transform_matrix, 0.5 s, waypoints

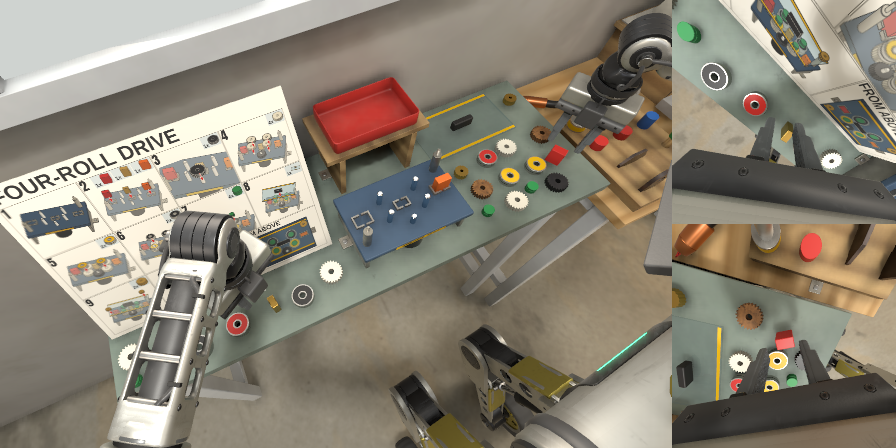R 395 -343 65, 1 0 -100, -93 -38 -1, 42. L 437 324 65, 0 1 -100, 44 -90 -1, 26. Camera 211 267 624, 42 -20 -89, -51 -86 -4
right matrix: 0.378 -0.926 0.007 0.395 -0.926 -0.378 0.000 -0.343 0.003 -0.006 -1.000 0.065; gripper: 0.042
left matrix: 0.898 0.441 0.004 0.437 0.441 -0.898 0.008 0.324 0.007 -0.006 -1.000 0.065; gripper: 0.026

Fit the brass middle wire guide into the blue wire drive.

left matrix: 0.965 0.262 0.004 0.425 0.262 -0.965 0.006 0.304 0.005 -0.004 -1.000 0.046
